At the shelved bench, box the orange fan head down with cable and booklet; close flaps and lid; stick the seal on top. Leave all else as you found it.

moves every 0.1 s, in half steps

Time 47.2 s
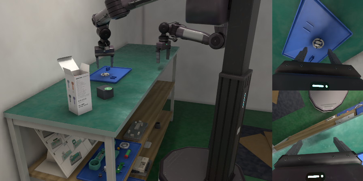C522 R541607639500600500439500421110e615563590 L449606597496598520402501479072e478514518

L502516498
hold
hold
hold
L502506500
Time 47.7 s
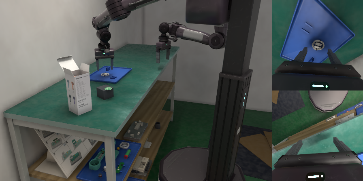C522 R541607639500600500439500421110e615563590 L449608597496598520402501479072e479515518

L502516500
L504524500
L502528498500500502471
L502526498
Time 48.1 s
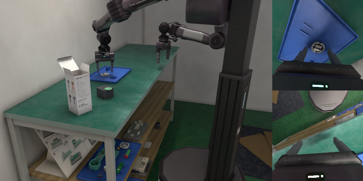C522 R541607639500600500439500421110e615563590 L449613597496598520402500479072e480517519

L502518500500500500500
L504508500
hold
hold
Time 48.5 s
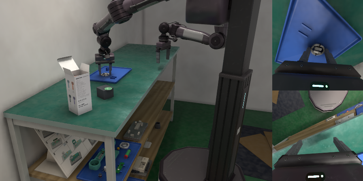C522 R541607639500600500439500421110e615563590 L449616597496598520402500479050e480518520

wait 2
L502488498
L502470498
L502442498
L503422492500496500500
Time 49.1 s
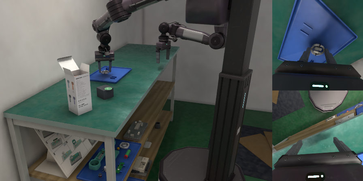C522 R541607639500600500439500421110e615563590 L449612597496598520402500479050e479516518

L506418466500486500500
L508426441500476500500e488470433
L511444421500468500500
L512460411500464498500
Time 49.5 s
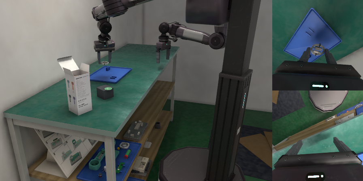C522 R541607639500600500439500421110e615563590 L450594585492598519407500462050e477510502

L512466409500464498500
L510466411498464500500
L510466413498464500500
L514468411500464500500
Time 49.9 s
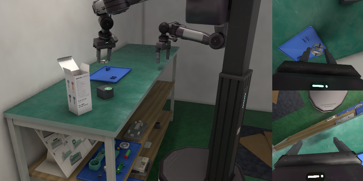C522 R541606639500600500439500421110e615563590 L452588567488598517419500441050e480506484

L514466411500464500500
L512464411500464500500
L512466411500464498500
L512466411500464498500
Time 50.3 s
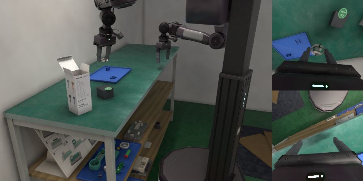C522 R541606639500600500439500421110e615563590 L454580548483598513439500421050e487499467

L512466411498462500500
L512466411498462500500
L512464411500464500500
L514464409500464500500
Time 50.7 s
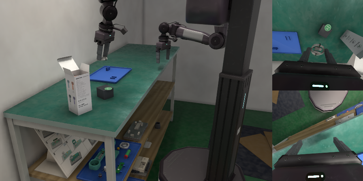C522 R541607639500600500439500421110e615563590 L456572525480598507467500406050e497490454

L512466407500464500500
L506468407500464500500
L492472404500468500500e556476466
L478476403498472500500e550482473
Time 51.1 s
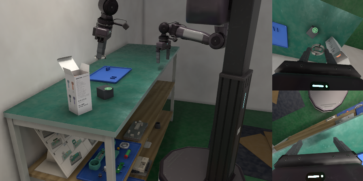C522 R541606639500600500439500421110e615563590 L456565504479598502493500400050e511482444

L460484408500480500500
L445494417500488500500
L435498430
L440502442498498500500
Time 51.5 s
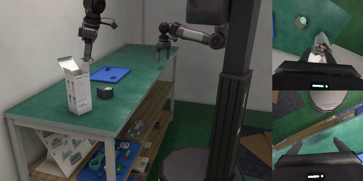C522 R541606639500600500439500421110e614564590 L445564486480598500504501400050e515480442

L457502461
L475500478
L489498489
hold
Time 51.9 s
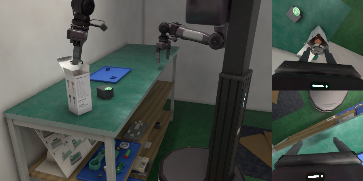C522 R541607639500600500439500421110e614564590 L437565480480598499504500400050e513480443

hold
L504498502
L504500502
L504510502
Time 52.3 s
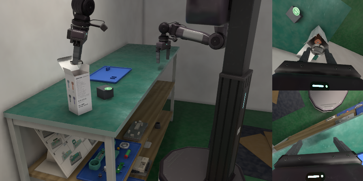C522 R541607639500600500439500421110e614564590 L437565480480598499504500400050e513480443

L504522500
L502532500
L502538502500500502510
L502532502500500502504
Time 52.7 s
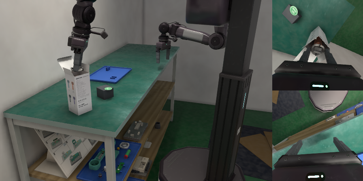C522 R541607639500600500439500421110e614564590 L437573480479598499504500400050e512481444

L504522500
L504510500
hold
hold
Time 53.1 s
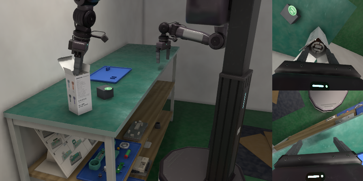C522 R541606639500600500439500421110e614564590 L437575480479598499504500400060e511481444

hold
hold
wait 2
L502496502
hold
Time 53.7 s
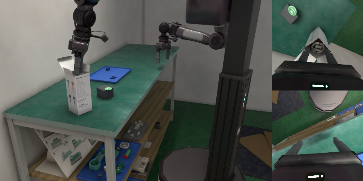C522 R541607639500600500439500421110e614564590 L437575480479598499504500400054e511481444

hold
hold
L502486500
L502470500
L504448500
